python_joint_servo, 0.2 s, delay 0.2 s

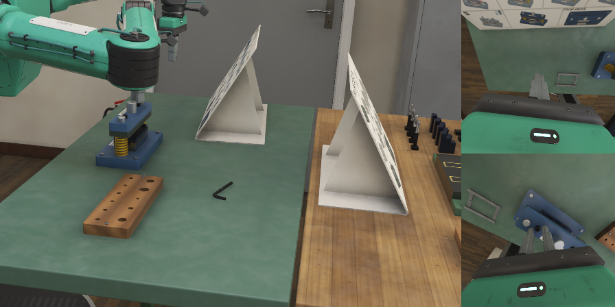R joints 85 26 -84 124 -92 96 -116, 410 -38 135, 0 0 -100, 55 -83 0, 18. L joints 98 59 -91 122 97 -93 46, 481 264 182, 0 0 -100, -30 -96 0, 0. Torso joints 640. Base. Camera 589 -1694 582, 4 94 -34, 100 -2 5
right.servo_j([1.475, 0.450, -1.461, 2.167, -1.607, 1.676, -2.018])
right.gripper.move(0.018)
left.servo_j([1.710, 1.032, -1.585, 2.126, 1.685, -1.618, 0.798])
left.gripper.move(0.000)
torso.move(0.640)
base.move(0.000, 0.000, 0.000)

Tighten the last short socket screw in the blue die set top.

right.servo_j([1.458, 0.451, -1.480, 2.165, -1.634, 1.663, -2.151])
